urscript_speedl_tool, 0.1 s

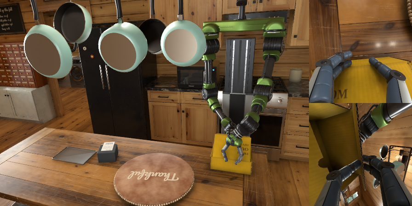R 431 749 1331, -28 -54 -79, 18 -84 51, 0, tips 0 -6 143, 12 9 146, -12 9 146. L 389 808 1146, -17 94 -30, -86 0 50, 40, tips 0 29 146, 12 -28 147, -12 -28 146. Base. Camera 1818, -2 35 94, 100 7 0

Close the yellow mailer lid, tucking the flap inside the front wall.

speedl(in_tool([-0.008, -0.015, -0.009, 0.54, 0.03, -0.05]), a=5) # right
rq_move(255) # right
set_thumb([0.000, -0.018, 0.002]) # right
set_index([0.000, 0.019, -0.001]) # right
set_middle([0.000, 0.020, -0.001]) # right
speedl(in_tool([0.000, 0.000, 0.000, 0.00, 0.00, 0.00]), a=5) # left
rq_move(175) # left
set_thumb([0.000, 0.000, 0.000]) # left
set_index([0.000, 0.000, 0.000]) # left
set_middle([0.000, 0.000, 0.000]) # left
set_base([0.000, 0.000, 0.00])
